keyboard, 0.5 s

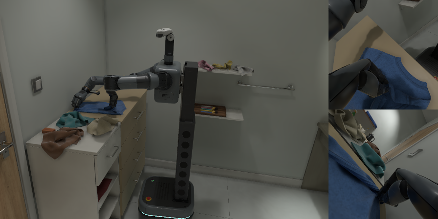R -622 756 1803, -37 88 -30, -15 -38 -91, 0, tips 14 40 124, 23 44 122, 6 51 125, -13 48 121. L -354 749 1834, -5 94 -33, -13 -33 -93, 0, tips 16 -38 124, 24 -53 125, 6 -52 125, -13 -47 121. Base. Camera 1735, 2 38 92, 100 -5 0

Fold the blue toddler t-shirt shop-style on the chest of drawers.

R> w3 i4 l1 L> f1 w5 i3
